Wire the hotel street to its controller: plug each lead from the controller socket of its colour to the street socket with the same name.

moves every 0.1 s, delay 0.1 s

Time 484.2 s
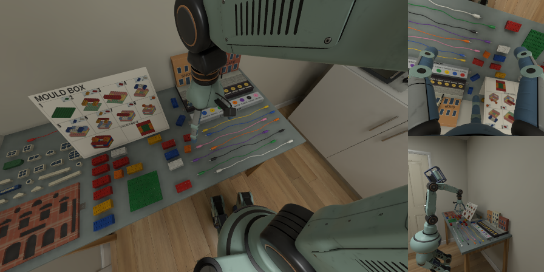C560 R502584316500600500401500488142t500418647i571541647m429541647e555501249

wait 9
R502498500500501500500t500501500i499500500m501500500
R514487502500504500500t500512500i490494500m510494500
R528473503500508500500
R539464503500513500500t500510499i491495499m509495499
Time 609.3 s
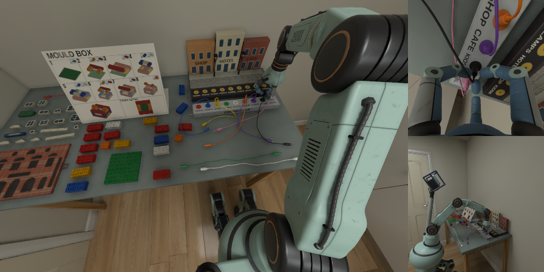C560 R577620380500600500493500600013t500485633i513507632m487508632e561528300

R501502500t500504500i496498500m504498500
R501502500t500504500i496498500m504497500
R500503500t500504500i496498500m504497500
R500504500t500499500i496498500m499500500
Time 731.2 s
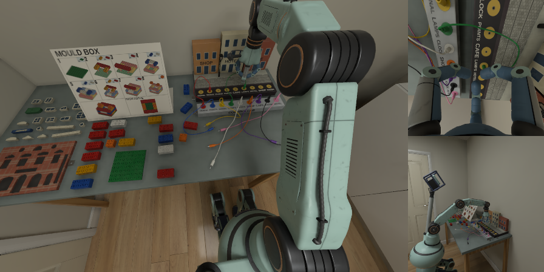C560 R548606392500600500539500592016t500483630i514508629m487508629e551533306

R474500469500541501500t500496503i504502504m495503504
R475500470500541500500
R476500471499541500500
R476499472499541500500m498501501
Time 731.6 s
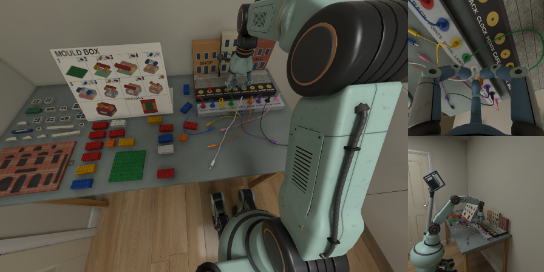C560 R537606378500600501585499553020t500481632i515509631m485509632e547522294

R477499473500541500500
R476500472500541500500
R476501471500541500500
R474503470500541500500
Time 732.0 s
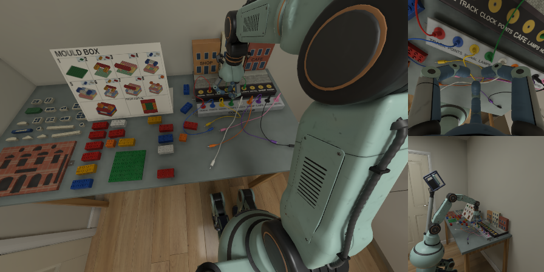C560 R526606366500600500600500495023t500480633i517509632m483510632e544516285

R474507469500541500500
R474518469500540500500
R476527471500537501500
R481528478499526501500
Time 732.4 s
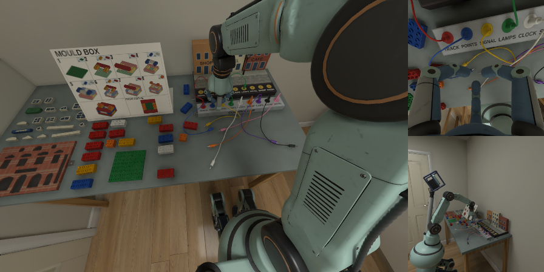C560 R515610352501600501579500439023t500480633i517509632m483510632e543512278

R487524485499515500500
R494518492500507500500
R498513497
R500508500
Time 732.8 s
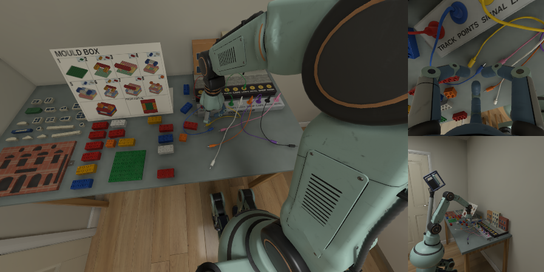C560 R509620345500600500560500420023t500480633i517509632m483510632e541512278

R500504501
hold
R500500500
hold
hold
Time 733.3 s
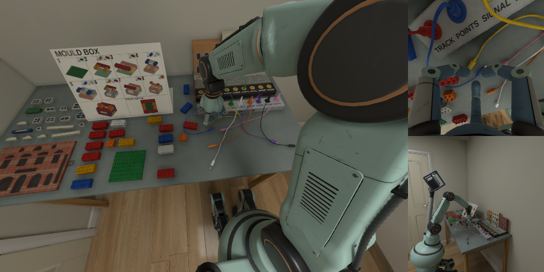C560 R509623345500600500560500420023t500480633i517509632m483510632e540513279

R500508501500499500500
R499516502500498500500
R498519502500497500500
R498518501500497500500
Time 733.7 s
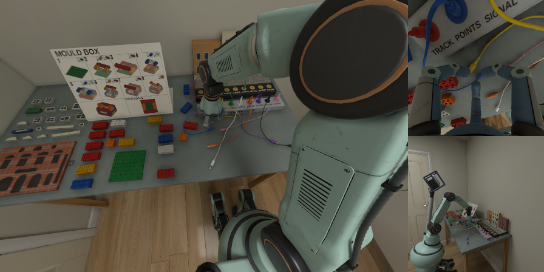C560 R509627346500600500561500421023t500480633i517509632m483510632e539514281

R499517500
R500517500
R500513500
R500510500
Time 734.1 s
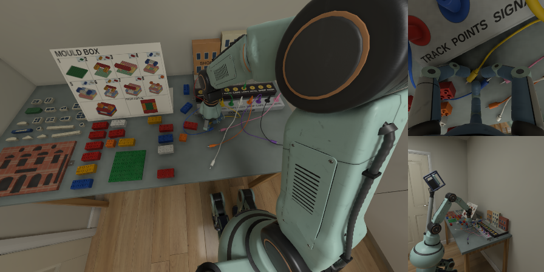C560 R508634346500600500563500422023t500480633i517509632m483510632e537517285

hold
hold
hold
Rt500505500i496498500m504498500
hold
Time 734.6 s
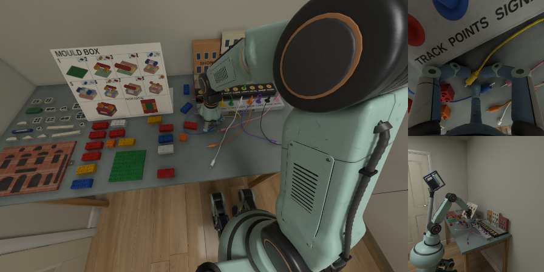C560 R508636346500600501563501423023t500481632i517510632m483510632e537517286

Rt500505500i496498500m504498500
Rt500499500i499499500m501500500
Rt500502499i497498498m503498498
Rt500504497i494496496m506496496
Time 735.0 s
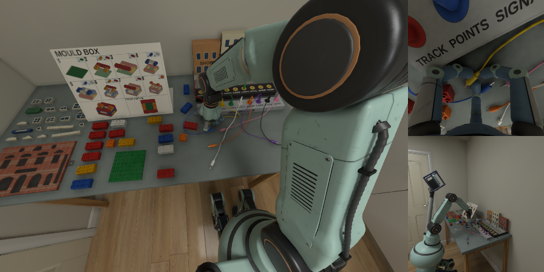C560 R508636346500600500563500423015t500485632i514508632m486508632e537517286

R500499500i493496496m507496496
R500495500t500505497
R500490501t500505498
R499487500i497497498
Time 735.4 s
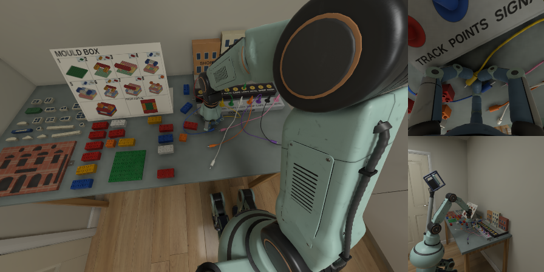C560 R508635346500600500563500422009t500485632i509507630m490508630e537517285

R500486500
R500484500
R500487500
R500494500
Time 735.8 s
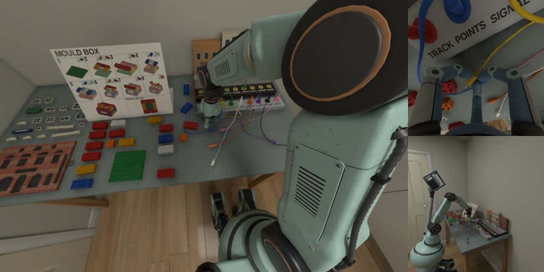C560 R508629346500600500563500422009t500486632i508507630m491508630e538515282

R500499500
hold
hold
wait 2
R500483500500498501500t500509494i493494494m508493494
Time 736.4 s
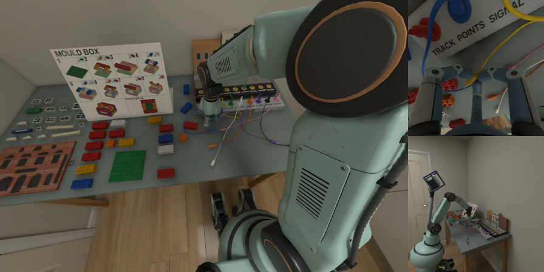C560 R508627346500600500563500422008t500485632i508507630m491508630e539515282

R500466501500495502500t500514490i487490488m514489487
R500458501501486506500t500516489i486489486m515488486
R499460502502477509500t500516490i486489487m514487486
R497466507503473511500i486488487
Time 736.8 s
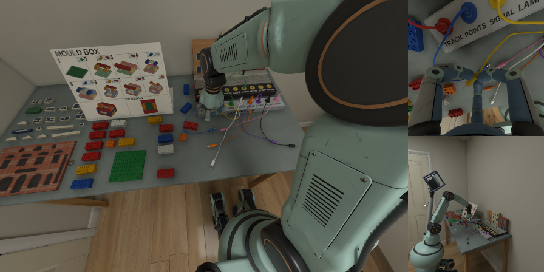C560 R508616346496600501571503429006t500487631i506507629m493508630e542511276

R494472511504472512500i486488486
R491480515506473511500
R489485518507472511500
R487491519508472511500t500516489i485488485m515487484
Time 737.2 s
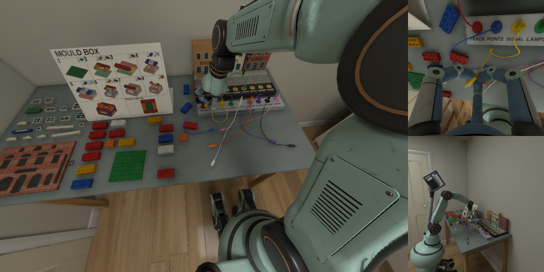C560 R505603351479598502591520463005t500487631i506507630m494508630e545509273

R487494520510473512500
R488495520511474512500
R488497519512474511500t500515491i487489487m513488487
R488498519513475511500t500514491i487489488
